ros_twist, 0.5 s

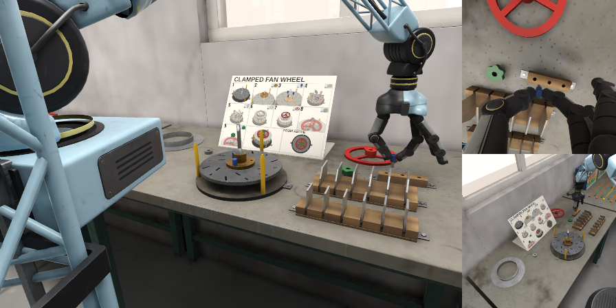R 632 -546 87, 1 -1 -100, 0 -100 1, 8, tips 0 -17 175, 30 105 171, 0 14 177, -30 105 171. Base. Camera -235 -378 400, 88 31 -35, 31 -95 -6

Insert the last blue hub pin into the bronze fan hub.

twist: {linear: {x: -0.004, y: 0.238, z: 0.072}, angular: {x: 0.00, y: 0.00, z: -0.65}}
gripper: {position: 0.000}
thumb: {thumb_x: 0.000, thumb_y: 0.000, thumb_z: 0.000}
index: {index_x: 0.000, index_y: -0.012, index_z: 0.004}
middle: {middle_x: 0.000, middle_y: 0.000, middle_z: 0.000}
ring: {ring_x: 0.000, ring_y: -0.008, ring_z: 0.004}
cmd_vel: {linear: {x: 0.000, y: 0.000}, angular: {z: 0.000}}
